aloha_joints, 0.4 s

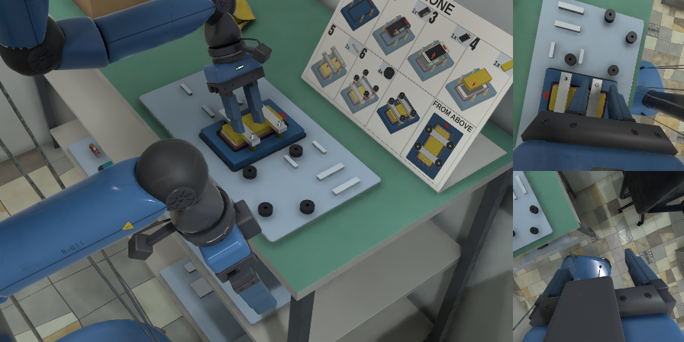R joints -13 -21 132 0 -88 -3, 369 -149 1025, 36 9 -93, 28 -96 2, 94. L joints 27 -7 98 27 -89 94, 406 270 912, 22 -39 -89, -85 -52 2, 36. Torso joints 845. Base. Camera 324 -647 1723, 8 69 -72, 100 -10 1
[0.474, -0.125, 1.707, 0.470, -1.561, 1.649, 0.38, -0.223, -0.374, 2.295, 0.004, -1.539, -0.059, 1.00, 0.845, 0.000, 0.000, 0.000]

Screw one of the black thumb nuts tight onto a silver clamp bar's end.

[0.046, -0.113, 1.769, 0.066, -1.621, 2.321, 0.38, -0.225, -0.372, 2.294, 0.003, -1.540, -0.057, 1.00, 0.845, 0.000, 0.000, 0.000]
